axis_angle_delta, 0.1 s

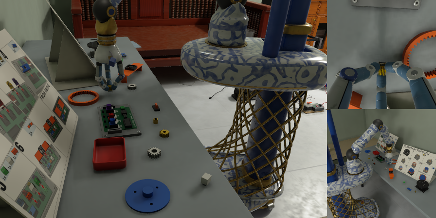R 477 169 34, 0 -1 -100, 98 -18 0, 11, tips 0 -12 147, 12 8 147, -12 7 146. Base. Camera 290 1082 427, 0 -89 -46, -100 -1 3

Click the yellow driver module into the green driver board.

position: 0.0 -0.1 1.3; rotation: -0.62 0.78 -0.04 0.1; gripper: 0.0; thumb: 0.0 0.5 -0.2; index: -0.7 -0.6 -0.4; middle: 0.4 -0.2 -0.2
base: 0.0 0.0 0.0
